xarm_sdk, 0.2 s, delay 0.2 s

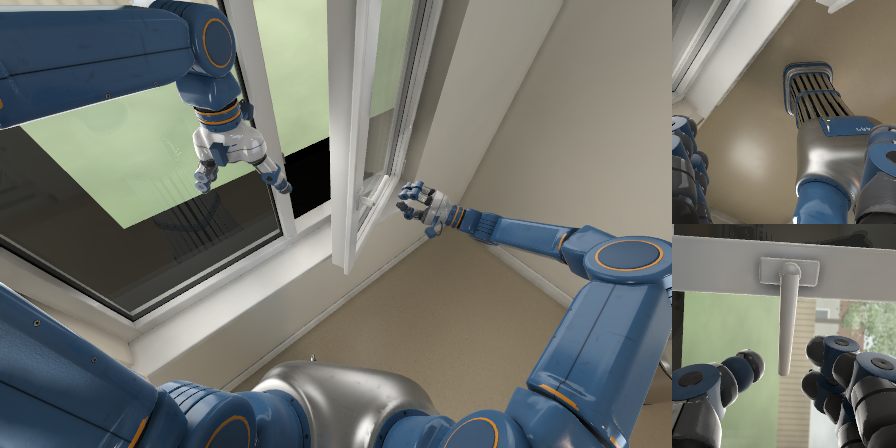R 589 -122 1265, 35 94 0, 0 0 100, 27, tips 0 -26 116, 15 24 118, -15 24 118. L 393 216 1477, 0 0 -100, 0 -100 0, 115, tips 0 72 116, 15 -71 117, -15 -71 117. Camera 56 9 1805, 62 7 -78, 12 -99 0
right.set_servo_cartesian([589.4, -121.8, 1265.2, 89.9, 0.1, 159.4])
right.set_gripper_position(203)
right.move_thumb(0.0, -25.6, 116.2)
right.move_index(15.3, 24.4, 117.6)
right.move_middle(-15.3, 24.4, 117.6)
left.set_servo_cartesian([392.5, 215.6, 1476.6, -180.0, 0.0, 0.0])
left.set_gripper_position(850)
left.move_thumb(0.0, 72.0, 115.6)
left.move_index(15.2, -70.7, 117.3)
left.move_middle(-15.2, -70.7, 117.3)

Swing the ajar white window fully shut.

right.set_servo_cartesian([623.4, -97.9, 1268.9, 89.9, 0.1, 159.4])
right.set_gripper_position(85)
right.move_thumb(0.0, -16.8, 116.3)
right.move_index(15.3, 15.7, 117.8)
right.move_middle(-15.3, 15.7, 117.8)
left.set_servo_cartesian([392.4, 215.8, 1477.1, -180.0, 0.0, 0.0])
